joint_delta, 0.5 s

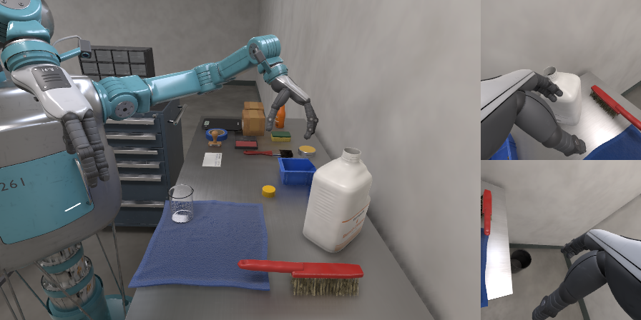R joints 126 7 -79 99 -95 101 -89, 408 41 1255, 0 0 -100, 100 0 0, 96, tips 15 -12 123, 21 106 124, 4 106 125. L joints -17 92 48 97 89 -76 55, 469 495 1204, 19 -43 -88, -80 -58 11, 83, tips 15 2 124, 21 -96 125, 4 -96 125. Torso joints 340. Camera 827 -55 1456, -61 64 -47, 71 70 3

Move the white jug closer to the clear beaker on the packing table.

R500500500500500500500500 L313767472215492602588500t500501500i500500500m500500500
